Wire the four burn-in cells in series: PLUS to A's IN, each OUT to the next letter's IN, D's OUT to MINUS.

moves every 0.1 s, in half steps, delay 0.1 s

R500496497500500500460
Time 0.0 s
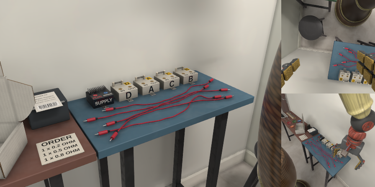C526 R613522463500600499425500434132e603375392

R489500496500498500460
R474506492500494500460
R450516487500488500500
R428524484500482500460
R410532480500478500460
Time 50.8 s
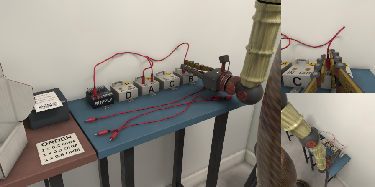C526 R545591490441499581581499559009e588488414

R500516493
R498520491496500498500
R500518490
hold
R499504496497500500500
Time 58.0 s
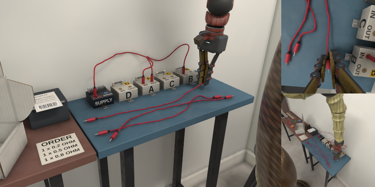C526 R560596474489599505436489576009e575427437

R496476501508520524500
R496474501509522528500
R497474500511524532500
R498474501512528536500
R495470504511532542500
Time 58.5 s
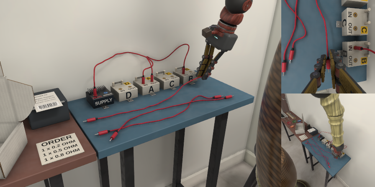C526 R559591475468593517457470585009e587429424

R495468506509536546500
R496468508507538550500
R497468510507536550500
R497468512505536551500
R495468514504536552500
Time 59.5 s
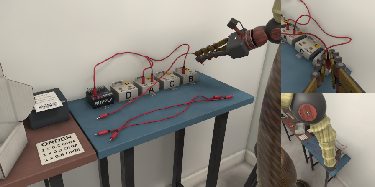C526 R556577484431542559547465581009e602448418

R487492532503530555500
R486506535505530556500
R487524530505528554500
R490544520506524548500
R494550509504516532500
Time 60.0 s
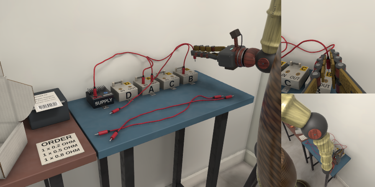C526 R554579494437508578577492563009e596473422

R496544501502508516500
R496524498e492544459
hold
R500500493
hold
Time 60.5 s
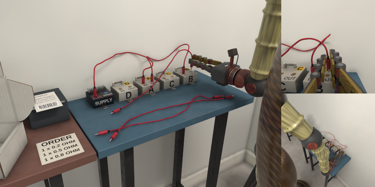C526 R553586495441500581581500559009e594484416

hold
hold
hold
R497500492
R494504489
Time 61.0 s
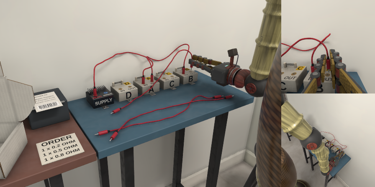C526 R553587495441500581581500559009e594485416

R496506491501500502500
R498504497
R500504500
R501504502
R500510497
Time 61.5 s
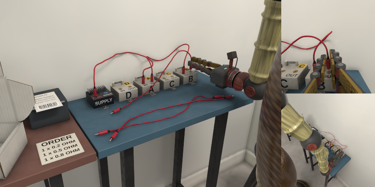C526 R553589494441499581581500559009e594488416

R498514494499500498500
R498520491496500498500
R498520491
R498520491496500498500
hold
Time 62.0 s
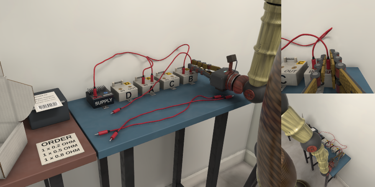C526 R553592494441499581581500559009e594490416

R498504494497498500500
R499496498498498501500
R499494498
hold
R498496497
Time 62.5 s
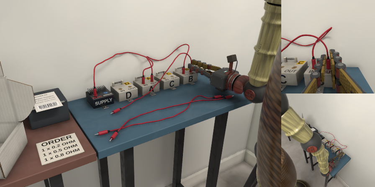C526 R553592495441500581581500559009e594490416

R499498496
hold
R498498497500500500500
hold
hold
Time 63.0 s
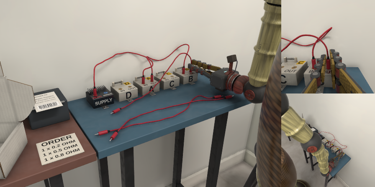C526 R553592495441499581581500559009e594490416

R498500497500500500514
hold
hold
hold
R500494497
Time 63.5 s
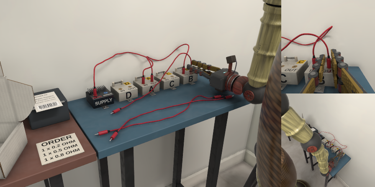C526 R552593494441500581581500559023e594491416

R504492495
R511490484
R519484471500502497500
R527464460507500480500
R527442455515494459500
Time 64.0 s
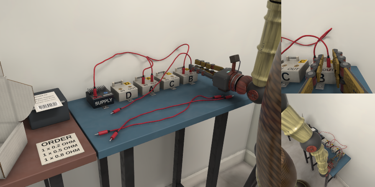C526 R556589489442502581581494558023e596485415

R507432455521484445500
R478438454527476435500
R455456456530468433500
R443474457531464435500
R440484460534460438500
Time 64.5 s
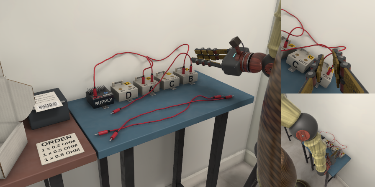C526 R551577478431519569549442565023e598461410

R441488461535458439500
R444492462536456441500
R448492464537456443500
R449494465539454446500
R449494468539452449500
